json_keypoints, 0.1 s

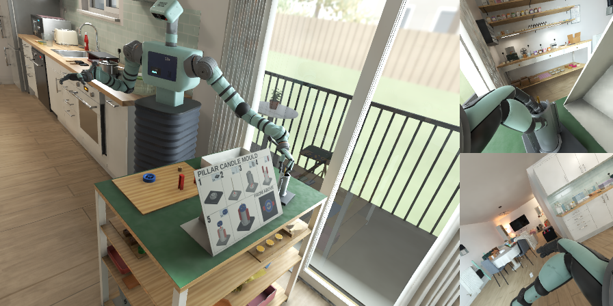R 370 -324 330, 72 66 -20, 68 -73 3, 81, tips 13 -10 103, 18 89 104, 3 90 105. L 211 797 130, 54 -7 -84, -34 -93 -13, 1, tips 12 -31 105, 20 -44 106, 5 -44 106. Base. Camera 1422 911 723, -87 -28 -42, -37 92 16
{"right": {"points": [283.2, -403.3, 354.5, 335.9, -287.2, 328.7, 404.1, -361.1, 331.4], "thumb": [12.6, -10.3, 103.3], "index": [17.8, 89.0, 104.3], "middle": [3.4, 89.6, 105.3]}, "left": {"points": [146.1, 805.8, 230.4, 207.0, 787.0, 128.2, 214.1, 806.6, 131.0], "thumb": [12.2, -30.6, 104.7], "index": [20.5, -43.9, 105.7], "middle": [5.3, -44.5, 105.7]}, "base": [0.0, 0.0, 0.000]}

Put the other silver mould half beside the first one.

{"right": {"points": [283.2, -403.3, 354.4, 335.9, -287.2, 328.7, 404.1, -361.1, 331.3]}, "left": {"points": [146.9, 805.9, 226.4, 207.9, 787.9, 124.2, 214.7, 806.6, 126.9], "thumb": [13.2, -38.6, 102.7], "index": [19.4, -39.9, 104.6], "middle": [4.7, -40.7, 104.3]}}
